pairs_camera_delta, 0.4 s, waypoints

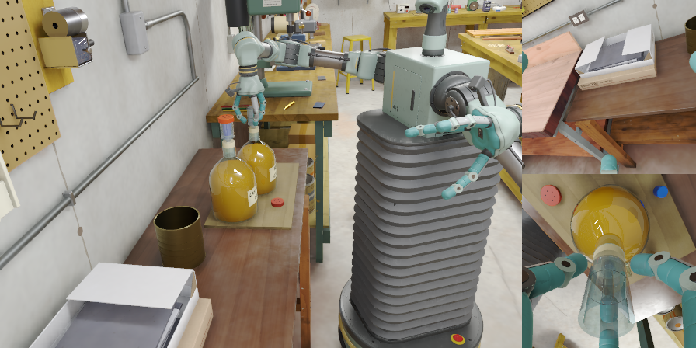R -28 -186 1426, 8 90 44, -29 -40 87, 44, tips 0 -30 147, 26 15 146, -26 15 146. L 315 -42 767, -94 34 0, -18 -49 85, 142, tips 0 82 147, 71 -41 147, -71 -41 147. Base. Camera 740, -6 -89 -45

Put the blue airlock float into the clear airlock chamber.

R: position x=-2 y=-28 z=-14 grip=+1 thumb thumb_x=+0 thumb_y=+0 thumb_z=+0 index index_x=+0 index_y=+0 index_z=+0 middle middle_x=+0 middle_y=+0 middle_z=+0 | L: position x=+0 y=+0 z=+0 | base forward=+0 left=+0 turn_left=+0.0
